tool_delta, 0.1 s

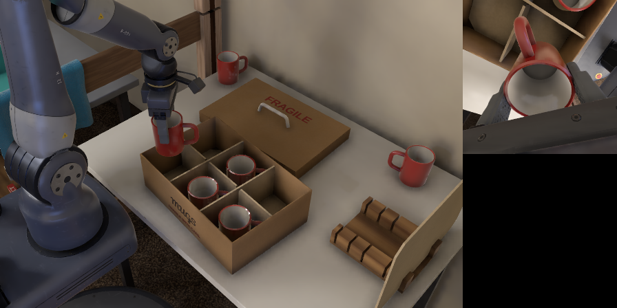R -147 717 870, 1 100 0, -7 0 -100, 70. Base. Camera 914, 0 68 74, 100 0 0

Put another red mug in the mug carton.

R504505503500500502490 B500500500
